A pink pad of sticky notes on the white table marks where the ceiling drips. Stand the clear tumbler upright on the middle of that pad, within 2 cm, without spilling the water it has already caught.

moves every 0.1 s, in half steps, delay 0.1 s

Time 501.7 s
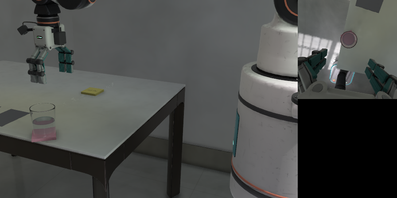C519 R427570502500600500539500592120e513436474

hold
hold
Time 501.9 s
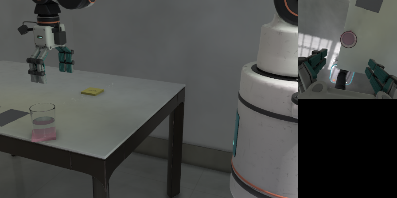C519 R427570502500600500539500592120e513436474

hold
hold
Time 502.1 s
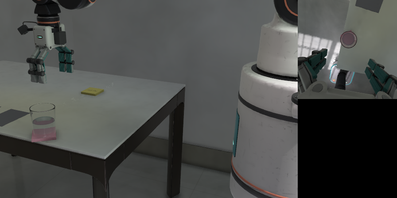C519 R427570502500600500539500592120e513436474

hold
hold
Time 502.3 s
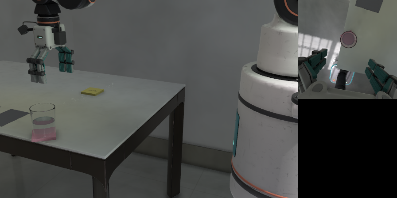C519 R427570502500600500539500592120e513436474

hold
hold
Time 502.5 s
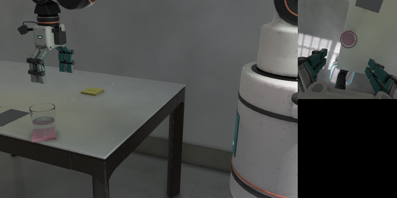C519 R427570502500600500539500592120e513436474

done
